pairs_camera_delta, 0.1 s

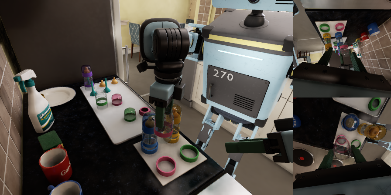R 51 57 494, -1 85 52, 46 -46 76, 56. L 202 105 370, -61 25 75, -78 -7 -62, 58. Base. Camera 516, 1 -86 -52

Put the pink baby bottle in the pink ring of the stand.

R: position x=+9 y=+47 z=+15 rotation rx=-0.3 ry=-1.6 rz=-1.2 grip=-5 | L: position x=+0 y=+0 z=+0 rotation rx=+0.1 ry=+0.0 rz=+0.0
